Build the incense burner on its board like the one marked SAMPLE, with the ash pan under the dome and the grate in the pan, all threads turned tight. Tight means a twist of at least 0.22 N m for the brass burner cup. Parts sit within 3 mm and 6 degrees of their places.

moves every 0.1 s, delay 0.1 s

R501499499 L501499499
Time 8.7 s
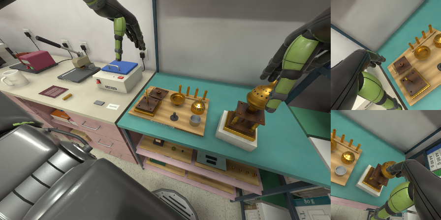C546 R552529294500600501549500587096t515488623i521606624m504606625r487607622l472604602e603496229 L471530347500600500451500413096t515512623i521394624m504394625r487393622l472396602e396509291

hold
Li501500500r500511501l500502501
Li502500500m501500500r500542494l502524507
Li502500500m502500500r502563467l506554496
Lr503550448l507560468
Ll505537455
Ll501510466
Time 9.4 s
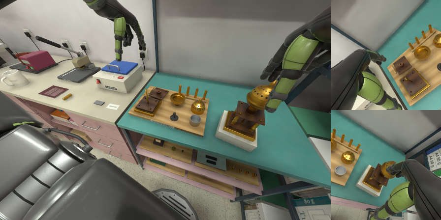C546 R552529294500600501549500587096t515488623i521606624m504606625r487607622l472604602e603496229 L471530347500600500451500413096t515512623i523395624m506394625r489458590l477451597e396509291

Ll500500486
Lr500499495l500499494
L500499499
L497499500500499500500r500500498
L493500502500498499500r500500499
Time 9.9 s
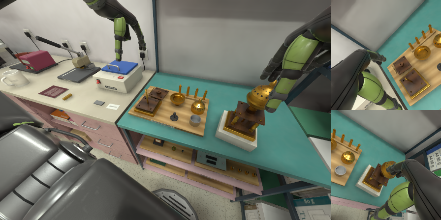C546 R552529294500600501549500587096t515488623i521606624m504606625r487607622l472604602e603496229 L471530347500600500451500413096t515512623i523394624m506394625r490460567l478461560e396510291

L488501504500497498500
L483502506500496497500e490513496
L480504507500495496500e488516495
L478507508499495495500e487521497
L477510509498495495500e487525499
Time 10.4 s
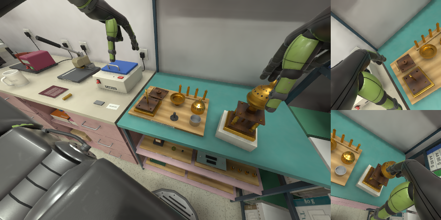C546 R552529294500600501549500587096t515488623i521606624m504606625r487607622l472604602e603496229 L463532350505600499457502410096t515512623i523394624m506394625r490460566l479461560e391516290

L478514510498495495500e489528501
L481517511498496495500e491531504
L486519511497497495500e493533507
L492522511497498495500e497533511
R501500499 L499524511497500496500e501534515
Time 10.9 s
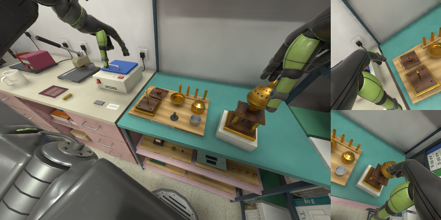C546 R552529294500600501549500587096t515488623i521606624m504606625r487607622l472604602e603496229 L452540356517598496464502407096t515512623i523394624m506394625r490460566l479461560e386532292

L507523511497502497500e505533519
L514522510497503498500e510530521
Re499500501 L521520509497504499500e514526524
L528516508498506500500e518523527
L534510507500508501500e521515528
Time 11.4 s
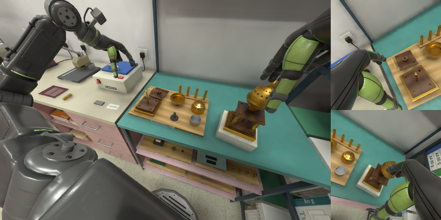C546 R552529294500600501549500587096t515488623i521606624m504606625r487607622l472604602e603497229 L456554362523597489461498408096t515512623i523394624m506394625r490460566l479461560e390550302

L537508506501508503500e524511527
L538503504503508504500e524505525
L537500501504508505500e526500524
L535496499505507505500e526496522
L533494498505507505500e524492519
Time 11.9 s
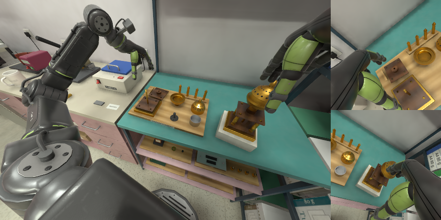C546 R552530294500600501549500587096t515488623i521606624m504606625r487607622l472604602e603497229 L475558365515598488448498415096t515512623i523394624m506394625r490460566l479461560e403555317

L530492497505506506500e520491515
L525492496505505506500e519490513
Re500499501 L521492496505505505500e516490510
L517493497505504504500e513492507
L512494497504502503500e510492505
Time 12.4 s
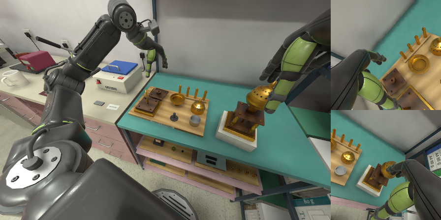C546 R552530294500600501549500587096t515488623i521606624m504606625r487607622l472604602e603497229 L490555365503600496438499421096t515512623i523394624m506394625r490460566l479461560e415550326

L508496497502501502500
L504497498
hold
hold
hold
hold
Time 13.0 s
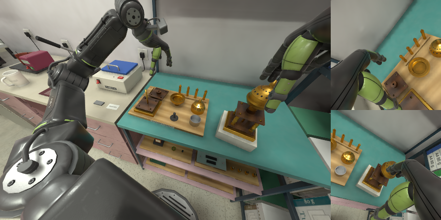C546 R552529294500600501549500587096t515488623i521606624m504606625r487607622l472604602e602497229 L494554365500600500437500423096t515512623i523394624m506394625r490460566l479461560e418547328

L501498498
L501498497
hold
L500498498
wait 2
L506504503t500491501i500512501m500509500
L513510508t500488501i500515501m500512500
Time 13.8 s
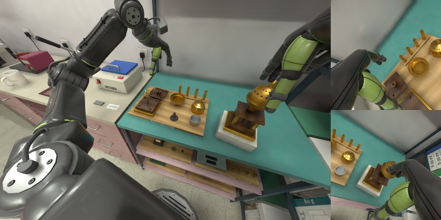C546 R552529294500600501549500587096t515488623i521606624m504606625r487607622l472604602e602497229 L494553364500600500437500423096t515512623i523394624m506394625r490460566l479461560e418547328

L520517513t500486501i501513500m500512500
L522520516t500488500i501511500m500512500
L520517513t500487500i500512500m500512500
L515512509t500488500i500512500m500512500
L512510508501500500500t500489500i500512500m500512500
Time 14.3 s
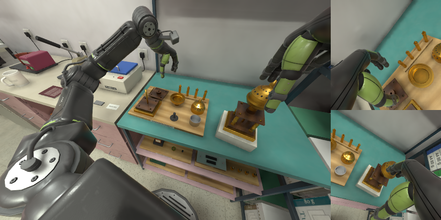C546 R552530294500600500549500587096t515488623i521606624m504606625r487607622l472604602e602497229 L503562372500600499437499423063t515493624i524416625m506413625r490460566l479461560e425551331

L512510508t500490500i500510500m500512500
L512510508t500491500i500505500m500507500
L513510508t500498500i500503500m500505500
L513510509t500497500m500503500
L512510508t500497499i500503499m500502499
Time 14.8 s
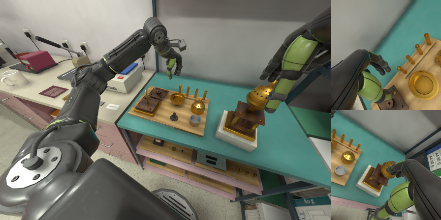C546 R552529294500600501549500587096t515488623i521606624m504606625r487607622l472604602e602496229 L510569377500600500437500423035t515478625i524429625m506428625r490460566l479461560e431553333

L512510508t501484496i499508498m500507497r500499498l500500498
L512510508t500495499i500503499m500503499r500500499l500500499
L511510507t501488497i499505499m500506499r500500498l501500498
L509509505t499507502i500495501m501497502r500500501l501500501
L508509505l500500501e505500501
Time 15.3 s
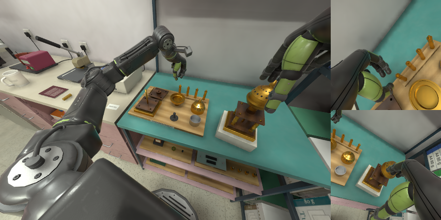C546 R552529293500600501549500587096t515488623i521606624m504606625r487607622l472604602e602496229 L516575383500600499437499423018t516468622i523436624m506434624r490460565l479461558e437556334

L508509505e506502501
L507507504e507504501
L505507502e503503500
L503507501
L502506500
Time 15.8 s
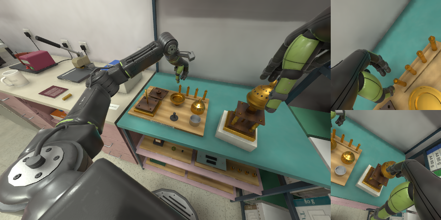C546 R552529293500600501549500587096t515488623i521606624m504606625r487607622l472604602e602496229 L520580386500600500437500423029t514475624i523431625m507431625r490460566l478461559e440557335

L501506499
L501506499
hold
hold
hold
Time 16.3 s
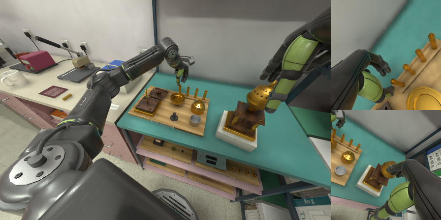C546 R552529293500600501549500587096t515488623i521606624m504606625r487607622l472604602e602496229 L520584386500600500437500423029t514475624i523431625m507431625r490460566l478461559e440558335

L500506499t501495500i500504500m500505500
L499514499
L499521499t500495500m500505500
L499523499t500496500i500504500m500505500
L500520499t500497500m500505500
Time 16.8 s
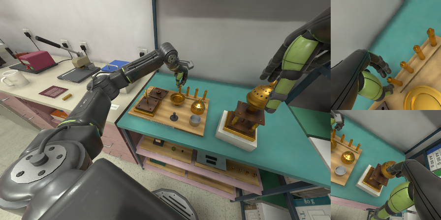C546 R552529293500600501549500587096t515488623i521606624m504606625r487607622l472604602e602496229 L520590386500600500437500423020t515471624i523435625m507436625r490460566l478461559e439561334

L500514499t500497500i500504500m500505500
L500507499t500496500i500504500m500506500
Lt500496500i500504500m500506500
Lt500501500i500504500m499500499
Li500504500
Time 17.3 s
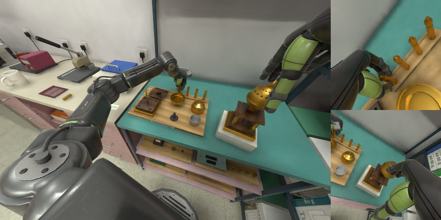C546 R552529293500600501549500587096t515488623i521606624m504606625r487607622l472604602e602496229 L520597386500600500437500423010t515467625i523440625m507443626r490460566l478461559e438564334

Lt500497499i500499500m500503499
Lt501489497i500501499m500506498r500500499l501500499
Lt501485496i499504498m500508498r500500497l501500497
Li499506498
L500497499t501489497m499508497r500500497l501500497
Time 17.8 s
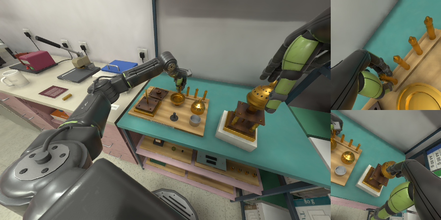C546 R552529293500600501549500587096t515488623i521606624m504606625r487607622l472604602e602496229 L520597386500600500437500423008t516465624i524441625m506444625r490460565l479461558e438564334

L501488499r500500497l501500498
L501476499l500500498
L500464498m500505497r500500497l500500498
L498455497t500488496i499507498m500505497l500500498
L489452495t500486495i498508497m500506497r500499497l500499498
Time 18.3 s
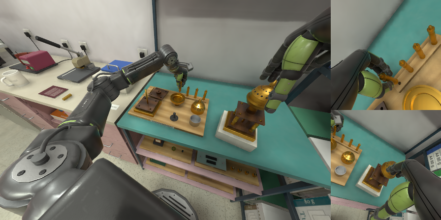C546 R552529293500600500549500587096t515488623i521606624m504606625r487607622l472604602e602496229 L520588386500600500437500423006t516465624i524441625m506446625r490460560l479461554e439561334

L478457491t500485495m500507497l500499498e485482498
L464472488t500485495i498509497e469489493
L453487485500500499500m500508496r499499499l500499499e458497488
L449496483r499499499e453500483
L449498483
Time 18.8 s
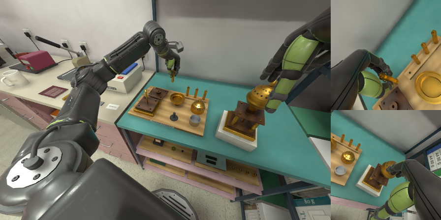C546 R552529293499600501549500587096t515488623i521606624m504606625r487607622l472604602e602496229 L505570381501600500437501423006t516464624i524441625m506446625r490459557l479459552e427553332

L449499483
L450501483m499508496r500499499l500499499
L452506484
L457512485
L471524489499501499500
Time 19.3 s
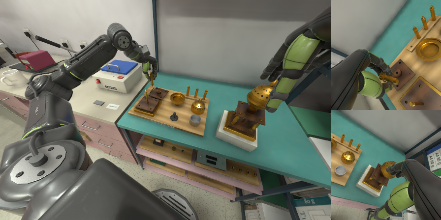C546 R552529294499600501549500587096t515488623i521606624m504606625r487607622l472604602e603496229 L477571373501600501437501423006t516464624i524441625m506446625r490458556l478458551e402553317

L486532494
L496530497
L500522499
L501511499
L500502499
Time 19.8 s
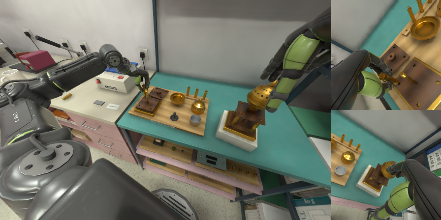C546 R552529294500600501549500587096t515488623i521606624m504606625r487607622l472604602e603497229 L469586370502600500436501423006t516464624i524441625m506446625r490457556l478458551e393552307

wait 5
L501498499
hold
hold
L500499499502500500500
L499501499503500501500
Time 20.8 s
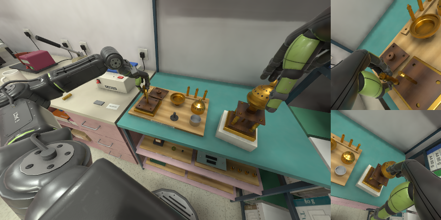C546 R552529294500600501549500587096t515488623i521606624m504606625r487607622l472604602e603497229 L469587370502600500436501423006t516464624i524441625m506446625r490457556l478458551e393553307

L499502498502500501500
L500503499
L500504499
L501505499
L501506498
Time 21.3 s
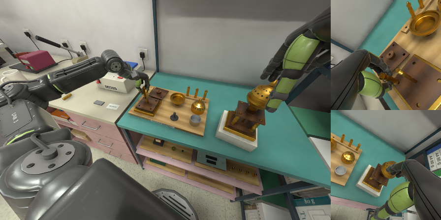C546 R552529294500600501549500587096t515488623i521606624m504606625r487607622l472604602e603497229 L469589370501600503436503423006t516464624i524441625m506446625r490457556l478458551e392552306

L501506498
hold
hold
L500499499
hold
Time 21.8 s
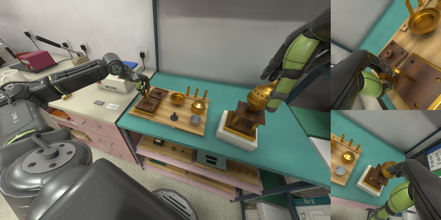C546 R552529294500600501549500587096t515488623i521606624m504606625r487607622l472604602e603497229 L469591370501600503436503423006t516464624i524441625m506446625r490457556l478458551e392553306

hold
Lt500486495m499509495r500499500
hold
L500500499
hold
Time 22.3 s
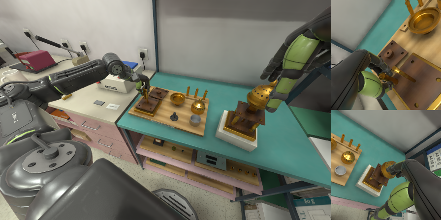C546 R552529294500600501549500587096t515488623i521606624m504606625r487607622l472604602e603497229 L469592370501600503436503423005t516464624i524441625m506447624r490457556l478458551e392553306

hold
Lt500493498i499505498m500504498
L500499499t500501500i500501500m500500501
L500498499t500502500i500498500m500498500
L500496499t500504500i500496500m500496500
L501488499501499500500t500510500i500490500m500485500r500501502l500501501
L501478499t499510500i500489500m500485500r500500504l501503503
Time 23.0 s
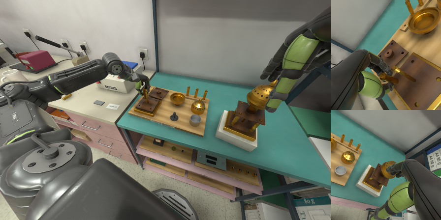C546 R552529294500600501549500587096t515488623i521606624m504606625r487607622l472604602e603496229 L468591370501600503436502423010t516467624i524439625m505445625r490457556l478458551e392553306

L501468498500499500500t499506500i499494500m500490500r500501504l500501504
L504461499500498500500i499499500m501497500r500503504l500501503
L516461502500497500500r500503504l501501506
L529466504499495500500i500501500r500501505e530501531
L540480506499494500500e536500533
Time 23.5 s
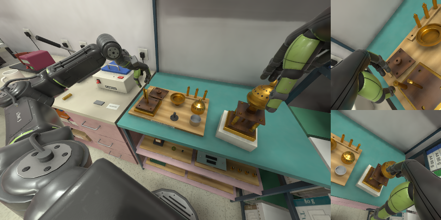C546 R552529294500600501549500587096t515488623i521606624m504606625r487607622l472604602e603497229 L471574371501600503439503421030t515476624i523430625m506431625r490460562l478461556e397553311

L547492508500493501500r500500502
L549498508500493501500r500500501
L549498507500494500500
L549498507500494500500
L549498507501493500500
